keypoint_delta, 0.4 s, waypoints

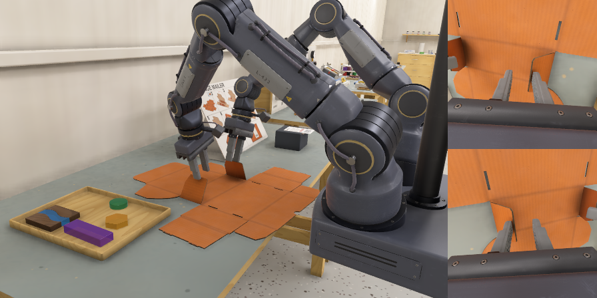R 38 379 1157, -18 95 -25, -56 -31 -77, 32. L -56 380 1030, 18 95 25, -55 31 -77, 32. Base. Camera 462, 1 29 96, 100 -2 0

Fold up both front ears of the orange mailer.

R581465507522501529520516526 L519465421479500474476517470 B500500500
